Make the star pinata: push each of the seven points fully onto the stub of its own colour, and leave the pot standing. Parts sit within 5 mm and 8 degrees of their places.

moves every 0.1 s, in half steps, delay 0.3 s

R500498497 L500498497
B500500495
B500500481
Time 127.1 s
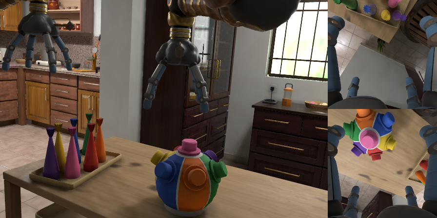C511 R512533469500600500432500573195t500390679i609500679m500609679r391500679e536474368 L392517515500600500568500427195t500610679i610500679m500390679r390500679e297489517

B500500463
B500500448
B500500441
B500500441
B500500446
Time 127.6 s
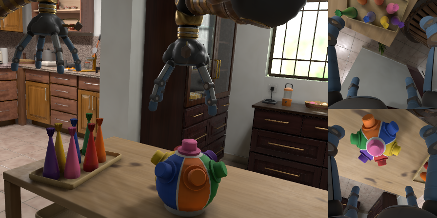C511 R519533458500600499438501578195t500390679i609500679m500609679r391500679e536473359 L403517514500600499562499422195t500610679i610500679m500390679r390500679e306489521

B500500458
B500500474
hold
hold
hold
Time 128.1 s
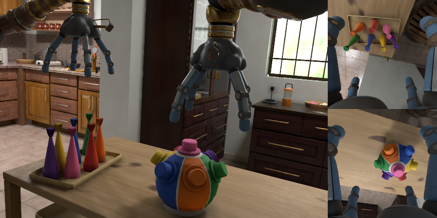C511 R533533430500600500453500588195t500390679i609500679m500609679r391500679e530474326 L430517505500600500547500412195t500610679i610500679m500390679r390500679e338489532

hold
hold
R499500494
hold
hold
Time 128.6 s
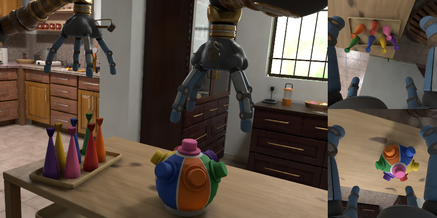C511 R534533428500600500455500589195t500390679i609500679m500609679r391500679e530474324 L432517505500600500545500411195t500610679i610500679m500390679r390500679e341489533

hold
hold
R500500497e499498504 L500500497e504498498
Re497494503 Le501494496
R498500496e496490502 Le498490493
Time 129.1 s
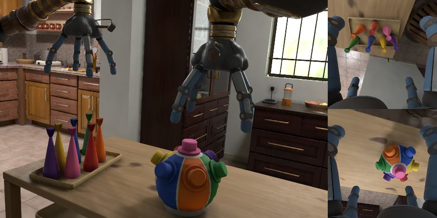C511 R534534427500600500455500589195t500390679i609500679m500609679r391500679e530474323 L432517505500600500545500411195t500610679i610500679m500390679r390500679e341489533

Re496486502 Le495488491
Re495484503 Le495486491
Re495484503 Le493484489
Re495482503 L498500496e493482486
Re493480502 Le493480486
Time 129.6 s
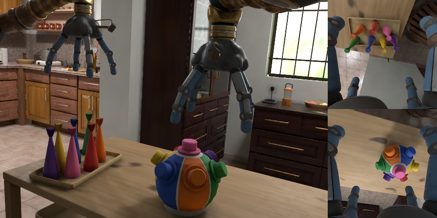C511 R534534427500600500454500589195t500390679i609500679m500609679r391500679e529471323 L432517505500600500546500411195t500610679i610500679m500390679r390500679e340487531

Re495480503 L498498496e495480488
Re495480503 Le493480489
Re495482503 Le495480491
Re495484503 Le498482490
R500498497e495486503 Le499484492
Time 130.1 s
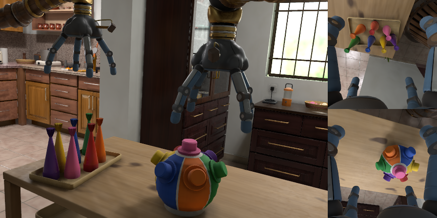C511 R534534427500600500455500589195t500390679i609500679m500609679r391500679e527466323 L432517505500600500545500411195t500610679i610500679m500390679r390500679e337482527

Re496488505 L500496497e499486494
Le503490497
R498496496
hold
hold
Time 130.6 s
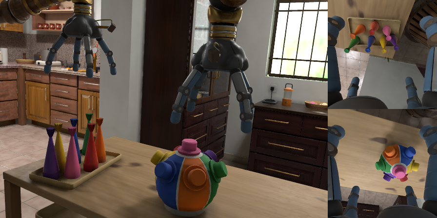C511 R534534427500600500454500589195t500390679i609500679m500609679r391500679e526461323 L432517505500600500545500411195t500610679i610500679m500390679r390500679e334477525

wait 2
R497502503500498500500t500505500i495500500m500495500r505500500 L498504499t500494500i494500500m500506500r506500500
R495506512500496500500t500511500i489500500m500489500r511500500 L502514501500502500500t500489500i489500500m500511500r511500500
R491514524500494500500t500512500i489500500m500489500r511500500 L503530505t500489500i488500500m500512500r512500500
R488520537500492500500t500509500i489500500m500489500r511500500 L505546509500504500500t500491500i489500500m500511500r511500500
R482528550501488498500t500506500i489500500m500489500r511500500 L508562515501504498500t500494500i489500500m500511500r511500500
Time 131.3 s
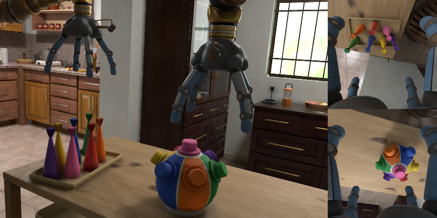C511 R534534428500600500454500589195t500391679i608500679m500608679r392500679e526461324 L432518505500600500545500411195t500609679i609500679m500391679r391500679e334477524

R480534561501484498500t500505500i489500500m500489500r511500500 L512574517501506498500t500495500i489500500m500511500r511500500
R478538567500482500500t500505500i489500500m500489500r511500500e488506573 L512580520501506498500t500494500i489500500m500511500r511500500e502514491
R478540567503482500500t500507500i489500500m500489500r511500500e487504575 L512582520501506498500t500493500i489500500m500511500r511500500e505532478
R479536563503484500500t500508500i489500500m500489500r511500500 L510576519501506498500t500492500i489500500m500511500r511500500e508552462
R481532554501486498500t500508500i489500500m500489500r511500500 L510568513501506498500t500492500i489500500m500511500r511500500e509542471
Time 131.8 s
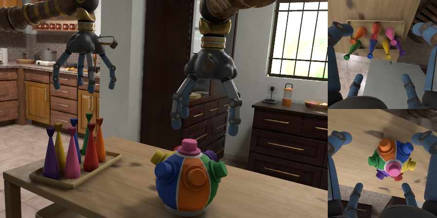C511 R531540438500600500447500585167t500405679i592500679m500592679r408500679e524464336 L434530508500600500543500410167t500595679i592500679m500408679r408500679e333482521

R484524544501488498500t500508500i489500500m500489500r511500500 L508556509503504500500t500491500i488500500m500512500r512500500
R487518534503492500500t500509500i489500500m500489500r511500500 L506542508503502500500t500491500i488500500m500512500r512500500
R492510522503494500500t500509500i488500500m500488500r512500500 L503526505501502498500t500491500i488500500m500512500r512500500
R495506512t500509500i488500500m500488500r512500500 L502516501t500491500i488500500m500512500r512500500
R497502503t500509500i488500500m500488500r512500500 Lt500491500i488500500m500512500r512500500
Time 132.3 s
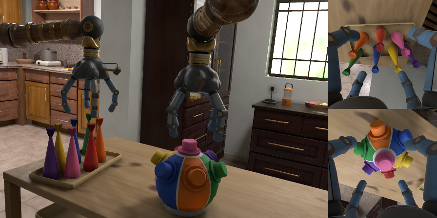C511 R525551457500600499433501575137t500417679i574500679m500574679r426500679e520465354 L438554515499600500537500407136t500582679i574500679m500426679r426500679e334490515

Rt500511500i487500500m500488500r513500500 Lt500489500i488500500m500512500r512500500
R498498496t500512500i487500500m500487500r513500500 Lt500488500i488500500m500513500r512500500
Rt500512500i487500500m500487500r513500500 Lt500488500i487500500m500513500r513500500
Rt500513500i494500500m500494500r506500500 Lt500487500i487500500m500513500r513500500
Rt500513500i494500500m500494500r506500500 Lt500487500i487500500m500513500r513500500
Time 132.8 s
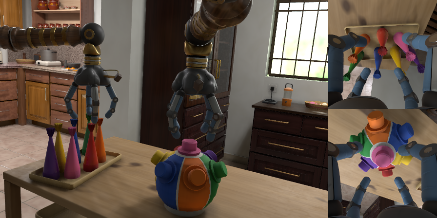C511 R524553461500600500431500573106t500432679i557500679m500557679r443500679e519466357 L438558516500600500536500407105t500568679i556500679m500444679r444500679e334491514

R498498496t500513500 Lt500487500i494500500m500506500r506500500
R498496493t500503499i493500498m500492498r507500498 L498496496t500487500i494500500m500506500r506500500
Rt500502500i499500500m500499500r501500500 Li498500499m500502499r502500499
Rt500502500 Lt500497499i491500498m500508498r509500498
L498498496t500498500i498500500m500501500r502500500
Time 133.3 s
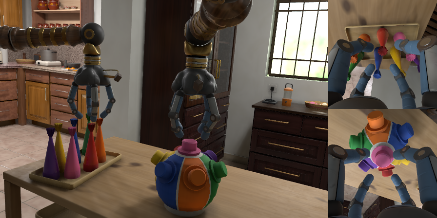C511 R524553461500600500432500573074t500452679i545500679m500545679r455500679e519466357 L438558516500600500536500407067t500548679i539500679m500461679r461500679e334491514

Ri501500500m500501500r499500500 Lt500497499i497500499m500503499r503500499
R498508499 Lt500498500i502500501m500498501r497500501
R498528499 Lt500498499i498500499m500502499r502500499
R498532499 Lt500494498i492500497m500508497r508500497
Lt500499500i500500499m500501500r501500500
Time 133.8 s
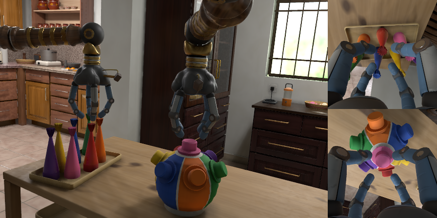C511 R524553460500600500432500573068t500456679i543500679m500544679r457500679e519466357 L438558515500600500536500407053t500539679i534500678m500466678r466500678e334491514

R500500497 Lt500496499i496500498m500505498r505500498
Lt500502501i506500502m500494502r494500502
Lt500501501i505500502
L500504497
L500516497
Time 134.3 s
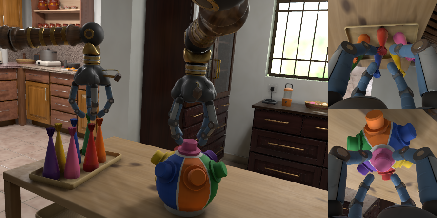C511 R524558461500600500432500573068t500456679i543500679m500544679r457500679e517468358 L438558516500600500536500407045t500535678i530500677m500470677r470500677e334491514

R500508497t500506500i495500500m500495500r505500500 L500538497e507508495
R500528497 L500564497e508514491
R498532496t500506500i495500500m500495500r505500500 L500582497e508522484
Rt500506500i495500500m500495500r505500500 L500592497e511526478
R500500497t500506500i495500500m500495500r505500500 L500588497t500495500i496500500m500504500r504500500e512526479
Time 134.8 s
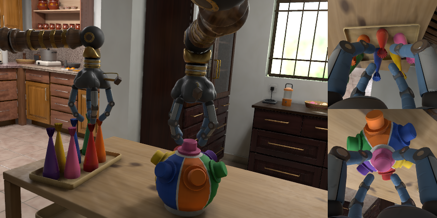C511 R524559461500600500432500573066t500457679i543500679m500543679r457500679e517469358 L438562515500600500536500407051t500536679i535500679m500465679r465500679e334492513

Rt500506500i495500500m500495500r505500500 L497574497e511522483
Rt500506500i495500500m500495500r505500500 L498556496t500495500i495500500m500504500r504500500e510518488
R498498496t500506500i495500500m500495500r505500500 L498534499t500495500i495500500m500505500r505500500
Rt500506500i495500500m500495500r505500500 L500516497t500495500i495500500
Rt500500499i494500500m500495500r506500500 Lt500495500i495500500m500505500r505500500
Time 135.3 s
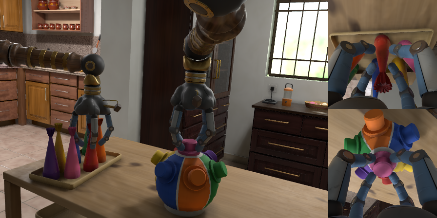C511 R524563461500600500432500573048t500467679i535500679m500535679r465500679e516470358 L439586515500600500536500407046t500532679i533500679m500467679r467500679e336499508

Ri500500499m500499500r506500500 L500500497t500495500i495500500m500505500r505500500
Rt500504499i497500499m500497499r502500499 Lt500495500i495500500m500505500r505500500
Rt500516493i482500491m500483491r516500491 Lt500499500i499500500m500501500r501500500
Rt500525488i468500483m500469483r529500482 Lt500495497i493500496m500508496r508500496
Rt500533480i458500472m500459472r541500472 Lt500490494i486500492m500515492r515500492
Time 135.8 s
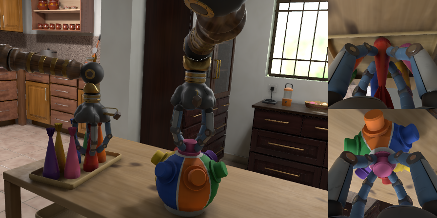C511 R524563461500600500432500573042t500469679i531500680m500531680r470500680e516470358 L439591515500600500536500407034t500526679i527500679m500472679r473500679e336500506

R496492499t500532481i459500473m501459473r540500473 L497492497t500486492i481500489m500520489r520500489
R496482499 L497478497t500487493i482500490r519500490
R496476499500496500500 L500454497t500488494
R498472499501490498500m500459473 L501426496498500499500i483500491e497480519
R498470499503480500500 L507416488495500491500e488480514
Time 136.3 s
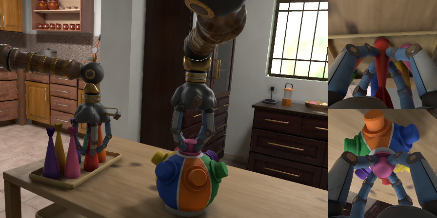C511 R524563460500600500432500573037t500472679i529500678m500529678r472500678e516470358 L439591515500600500536500407030t500524678i525500678m500474679r474500678e336500506

R500476497502466501500 L518422479488500480500e475492495
R498472496500456500500 L526440472483500470500e471506478
R498474496500448500500 L532458472483500467500
R500480497501444498500e507480514 L534472469481500466500
R500488497500442500500e504482511 L537480465480500468500
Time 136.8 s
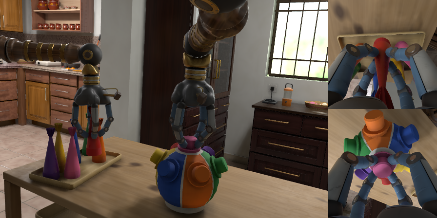C511 R524561461500600500421500561037t500473679i529501679m499529679r472500678e517469358 L441573513508600496536493407030t500524678i525500678m500474678r474500678e331497507

R500486497500446500500e504484511 L538484467480500468500
R500484497500454500500e504486508 L538488467481500466500
R500488497501464498500e502490510 L538492464481500466500
R497494497502476501500e499496510 L539494462481500466500
R495500496502486501500 L539496465481500466500
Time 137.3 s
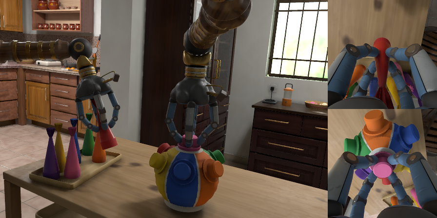C511 R524560461500600500401500513037t500473679i529501679m500529679r472500678e519464359 L452565505537590479530467410030t500524678i525500678m500474678r474500678e323503497

R498502496 L539500465483500467500
R498510496t500516492i478500489m500478489r522500489 L541502464483500467500
R498506496t500500499i499500500m500499500r501500500 L542504462481500466500
Rt500499500i501500500m500501500r499500500e499494510 L544506463483500470500e530532458
Rt500499500i502500500m500502500 L548508462490500478500e537530468
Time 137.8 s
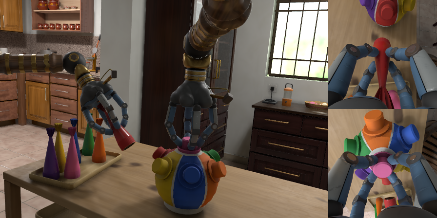C511 R524562461500600500400500492037t500473679i529501679m499529679r472500678e519465359 L465564496563569465515445418030t500524678i525500678m500474678r474500678e322512483

R497500495t500499500m501502500r499501499 L542508465493500486500e536524478
Rt500499499i503500500m501502500r499501499 L530508476
Rt500492499i508500500m501508500r493501499 L516504487
Rt500485499i513500500m500513500r486501499 L504500493
Rt500481499i517500500m500517500r479500499
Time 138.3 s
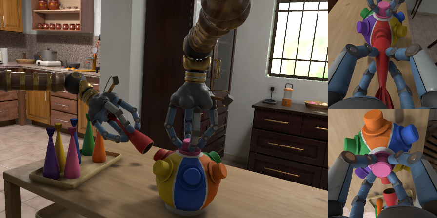C511 R524563461500600501400500492043t500469680i531500679m499531679r468500679e518464360 L478565486577548457500433426030t500524678i525500678m500474678r474500678e330520472

Rt500486500i515500500m500515500r484500500 Li483501492r519499490
Rm500509500r492500501
hold
R501506498t500502500i499500500m500499500r502500500 L503498497
R503518500t500502500i498500500m500499500 L507500498
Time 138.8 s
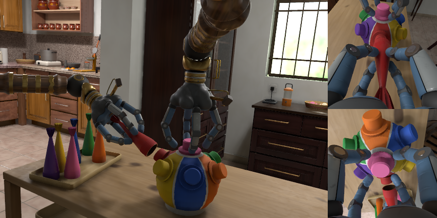C511 R524563461500600500400500492077t500450678i547500679m500547679r450500678e518464360 L480566484577547457500432426030t500524678i525500678m500474678r474500678e331521471

R503520500 L511500499
R503510500 L511500499
L511502496
R498500496 L511504493
R498506496 L511504491501498498500
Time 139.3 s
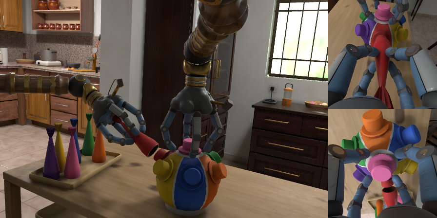C511 R524566461500600500400500492080t500450679i550500679m500550679r450500679e517466361 L482566485577547457500432426030t500524678i525500678m500474678r475500678e333521471

R498514496 L511504491
R497520497 L508504491
R498526499m500499500 L506502492
R497532497r501500501 L508504494
L513508490
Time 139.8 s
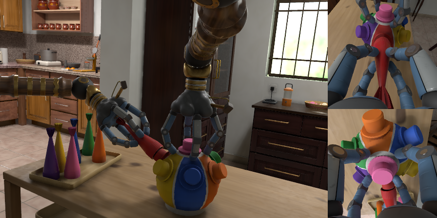C511 R525569461500600500400500492081t500450679i550500679m500551679r450500678e516467361 L485568484577547458500433426030t500524678i525500678m500474678r475500678e336522470

R494528498t500504499i495501499m500495499r504500500 L519510490
R493528499t500506499i492501499m499492499r507500499 L522512487
L519508487
Rm499493499 L511504491
hold
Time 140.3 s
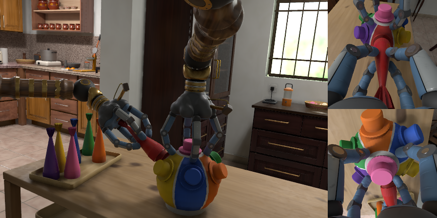C511 R524569462500600500400500492081t500450679i552499678m501551678r449499678e516468362 L487569482578547458500433426030t500524678i525500678m500475678r475500678e339523470

L504500495
hold
hold
R497528495
R499528494 L505502497
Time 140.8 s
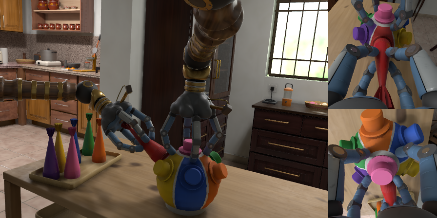C511 R524569462500600500400500492081t500450679i553499678m501550678r449499678e515468363 L490571481577547458501433426030t500524678i525500678m500475678r475500678e341524469

Le508500506
R495528496 L509502492
R491528498 L516502487
R490528499 L519502487
R490528499500498500500 L516502487
Rr506501499 Li483500491r518500491
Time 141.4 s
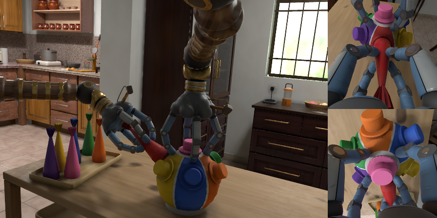C511 R524569462500600500400500492081t500451679i553499678m501551678r449500678e516468363 L490571481577547458501433426030t500524678i525500678m500474678r475500678e341524469

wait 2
R494528498t500505499i492502499m498494499r505502500 L511500491t500494497i491500496m500510496r509500496
R495526496t500502499i495502499m498498500r502502500 L506500492t500501500i500500501m500501500r501500500
R499526494t500498500i499502500m498502501r498501501 L504498495i501500500m500499500r499500500
R501522493t500496500i501501501m499504501r497501501 L501498498t500502500i502500500m500499500r499500500
R499512494i501501501m499504501r496501501 L500498497t500502500i502500500m500498500r499500500
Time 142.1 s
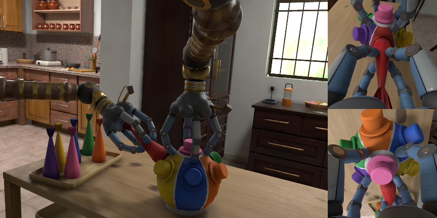C511 R524569462500600500400500492080t500450679i553498678m502550678r450499678e515468363 L491571481577547458501433426030t500524678i524500678m500474678r475500678e342524469

R499498494t500496501m499503501r497500502e503492500 L498498499t500503500i503500500m500498500r498500500
R498480493i501501501 L493494502t500509500i509500500m500491500r491500500
R497464495t500499500 L481486507r490500500
R497464495t500501500i499500500m500499500r501500500 L459474515m500495500
R497474497i499499500 L441462527r498500500e456480518
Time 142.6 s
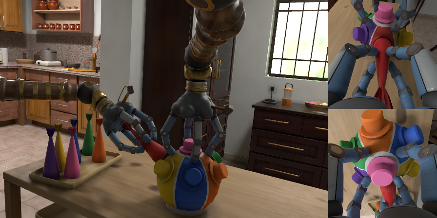C511 R525569462499600500400499492088t500446679i554500679m500554679r446500679e516467362 L491571481577547458500433426036t500527678i527500678m500471679r472500679e341524469

R497488497500506500500t500501500r501500499 L425456539e447474523
R498496499500514500500 L417452543e443472518
R500500497500524500500 L413454539500500503500e437470513
R500500497500534500500t500504500i497500500m500497500r503500500 L412460528501498508500e434466510
R498500496500544500500t500506500i494500500m500494500r509500500 L417472512503494518500e434460510
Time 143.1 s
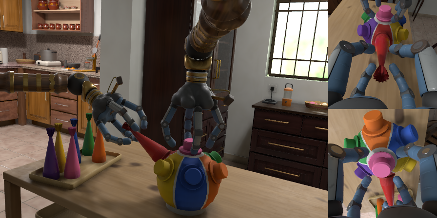C511 R525563461500600500400500494088t500446679i554500679m500554679r446500679e518464360 L479563487578547458501433426051t500535678i535500678m500464679r463500678e330520472

R498500496500550500500r510500500 L426482501505490528500e440458515
R500500497500556500500t500506500i494500500m500494500r505500500 L436488496509486533500e452460517
R500500497500558500500t500505500i494500500m500494500r504500500 L443492494509486533500e463466519
R500500497500556500500t500505498i494500498m500494498r505500498 L444494495509486533500
R500498497501554498500t500512496i482500494m500482494r518500494 L444496495509486533500
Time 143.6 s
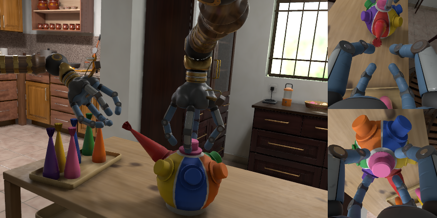C511 R525563461500600500404500529078t500451679i549500679m500550679r452500679e517467360 L455554494573558464514436425051t500535678i535500678m500464679r464500678e310509474

R500498497501548498500t500501500i499500500m500499500r501500500e496506505 L445496494509486533500
R498500496500538500500r496500502 L447496492507486535500
R500498497500526500500t500494502 L444498492507486535500
R498500499500516500500 L445500494510486535500e505488528
R498498499500508500500 L445500494510486535500e510488532
